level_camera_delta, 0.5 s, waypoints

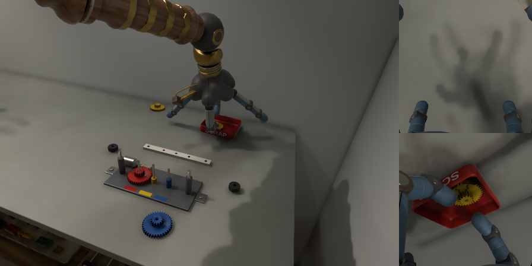R 70 339 673, 18 93 31, 16 -34 93, 35, tips 0 -29 162, 146 0 158, 0 26 163, -146 0 157. L -696 240 645, 63 69 -37, -20 -31 -93, 195, tips 0 110 179, 110 0 179, 0 -110 179, -110 0 179. Base. Camera 374, 3 50 87, 100 -6 0

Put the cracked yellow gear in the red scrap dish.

R491459500500498500499t500502502i499500501m500500500r500500501 L500500500 B500500500
